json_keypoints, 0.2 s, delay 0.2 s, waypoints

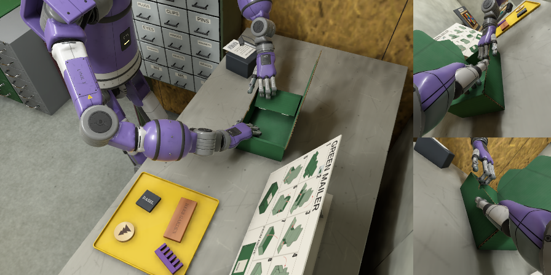R 515 -41 3, 19 30 -93, 36 87 35, 0, tips 64 96 80, 22 65 96, 5 67 101, -12 62 96. L 490 167 55, 21 -12 -97, -44 87 -21, 0, tips 64 -96 80, 23 -81 105, 5 -88 113, -13 -78 105. Base. Camera 799 -704 914, -35 53 -77, 87 50 -5
{"right": {"points": [492.4, -77.1, 115.4, 511.7, -49.8, -0.2, 518.8, -32.5, 6.8], "thumb": [64.2, 95.9, 80.1], "index": [22.3, 64.9, 95.7], "middle": [5.0, 67.1, 101.1], "ring": [-12.5, 62.2, 96.2]}, "left": {"points": [465.3, 182.4, 171.7, 485.7, 176.2, 53.2, 494.6, 158.7, 57.4], "thumb": [64.1, -95.8, 80.0], "index": [23.5, -80.8, 105.1], "middle": [5.1, -87.9, 112.5], "ring": [-13.0, -78.1, 104.5]}, "base": [0.0, 0.0, 0.000]}

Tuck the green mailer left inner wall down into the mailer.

{"right": {"points": [489.6, -79.5, 95.2, 507.4, -51.8, -20.6, 514.6, -34.5, -13.6], "thumb": [58.1, 98.6, 79.6], "index": [22.3, 65.0, 95.8], "middle": [5.0, 67.2, 101.2], "ring": [-11.7, 62.6, 96.7]}, "left": {"points": [467.8, 176.2, 140.0, 486.9, 171.1, 21.2, 495.7, 153.5, 25.0], "thumb": [64.8, -96.3, 79.1], "index": [23.0, -80.1, 105.2], "middle": [5.0, -84.1, 111.7], "ring": [-12.9, -78.1, 106.0]}, "base": [-0.1, 0.1, 0.000]}
